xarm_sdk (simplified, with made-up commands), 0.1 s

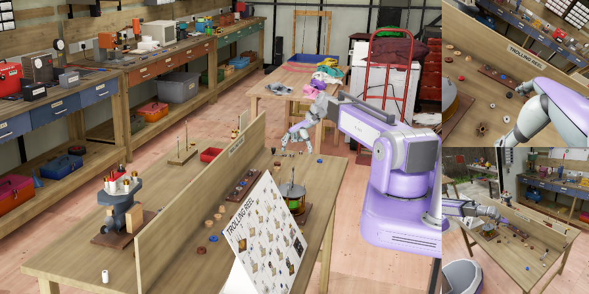R 455 -424 185, -7 17 -98, 99 -10 -9, 93, tips 15 -10 122, 24 104 119, 6 105 123, -8 31 78, -18 32 70. Base. Camera 104 1405 907, 33 -87 -36, -94 -35 0
arm.set_servo_cartesian([454.7, -423.8, 185.5, -174.8, -9.3, 83.4])
arm.set_gripper_position(850)
arm.move_thumb(15.3, -10.4, 122.1)
arm.move_index(24.0, 103.9, 119.0)
arm.move_middle(5.9, 105.2, 123.0)
arm.move_ring(-8.3, 31.2, 78.2)
arm.move_little(-17.9, 32.0, 69.8)
base.move(0.0, 0.0, 0.0)

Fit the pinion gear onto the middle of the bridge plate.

arm.set_servo_cartesian([455.5, -425.1, 184.5, -174.7, -9.4, 83.5])
arm.move_thumb(15.2, -10.3, 122.1)
arm.move_index(23.7, 103.5, 119.6)
arm.move_middle(6.2, 105.2, 123.3)
arm.move_ring(-8.6, 31.0, 77.1)
arm.move_little(-17.6, 32.1, 69.6)
base.move(36.7, -31.7, -0.1)
